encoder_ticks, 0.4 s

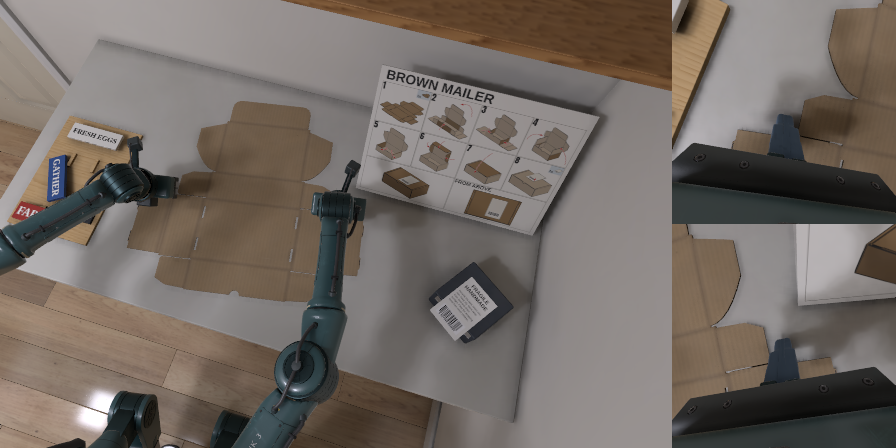R joints 92 27 -109 34 105 -56 3, 719 -335 815, 43 3 -90, 5 -100 -1, 0. L joints 93 4 -108 44 88 -63 47, 689 75 815, 41 3 -91, 7 -100 0, 0. Torso joints 264. Base. Camera 305 -399 1792, 35 6 -93, 19 -98 0
3089,2352,811,2432,3244,1410,2084,0,3107,2098,818,2546,3044,1333,2587,0,264,0,0,2048

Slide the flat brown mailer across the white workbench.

3130,2430,780,2608,3195,1426,2197,0,3125,2134,810,2645,3025,1331,2647,0,263,1,0,2048
